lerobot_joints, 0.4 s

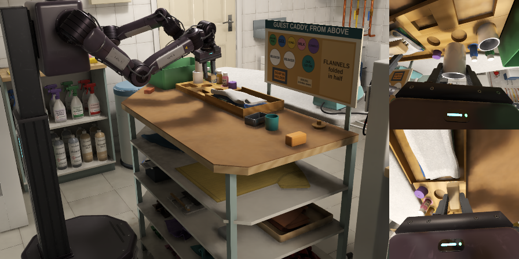R joints 44 -11 4 72 -5 -107 -82, 657 -120 128, 14 17 -98, -99 1 -14, 27. L joints 67 19 -51 71 -65 -42 90, 708 43 166, 60 -23 -77, 35 94 0, 54. Torso joints 750. Base. Camera -272 -1700 528, 44 83 -34, 87 -48 -4
{"right_j1.pos": 44.2, "right_j2.pos": -11.2, "right_j3.pos": 3.6, "right_j4.pos": 72.2, "right_j5.pos": -4.7, "right_j6.pos": -107.3, "right_j7.pos": -81.5, "right_grip.pos": 25, "left_j1.pos": 66.5, "left_j2.pos": 18.5, "left_j3.pos": -50.8, "left_j4.pos": 71.4, "left_j5.pos": -64.5, "left_j6.pos": -42.4, "left_j7.pos": 90.4, "left_grip.pos": 49, "t1.pos": 749.8, "forward.pos": 0.0, "left.pos": 0.0, "turn_left.pos": 0.0}

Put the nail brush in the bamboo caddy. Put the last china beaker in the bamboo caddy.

{"right_j1.pos": 44.2, "right_j2.pos": -11.2, "right_j3.pos": 3.6, "right_j4.pos": 72.2, "right_j5.pos": -4.6, "right_j6.pos": -107.3, "right_j7.pos": -81.5, "right_grip.pos": 23, "left_j1.pos": 66.5, "left_j2.pos": 18.6, "left_j3.pos": -50.7, "left_j4.pos": 71.5, "left_j5.pos": -64.6, "left_j6.pos": -42.5, "left_j7.pos": 90.5, "left_grip.pos": 46, "t1.pos": 749.8, "forward.pos": 0.0, "left.pos": 9.2, "turn_left.pos": 0.0}
